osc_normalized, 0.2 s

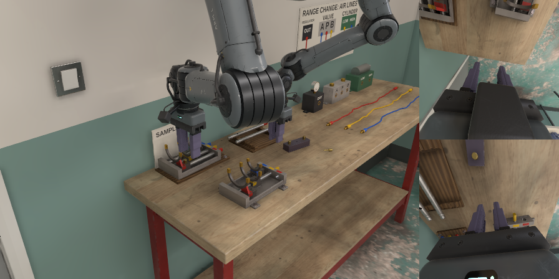R 218 -236 93, 0 0 -100, -100 1 0, 22. L 200 182 205, 0 -1 -100, -100 0 0, 42. Base. Camera -528 760 692, 67 -60 -44, -68 -73 -3

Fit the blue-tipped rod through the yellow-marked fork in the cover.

[0.227, -0.283, 0.022, 0.002, 0.002, -0.026, 0.54, 0.000, 0.000, 0.000, 0.000, 0.000, 0.000, 0.11, 0.000, 0.000, 0.000]
